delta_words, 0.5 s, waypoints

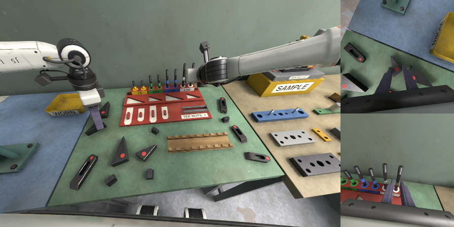R 110 307 519, -10 57 82, 99 0 12, 21. L -293 368 281, -17 98 -13, -60 0 80, 35. Base. Head 3 48. Camera 394, 0 74 67, 100 0 0

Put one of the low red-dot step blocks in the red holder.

R left 2 down 1 near 26 tipnear 2 cw 2 open 1 L right 5 up 24 away 4 ccw 3 close 10 E499500
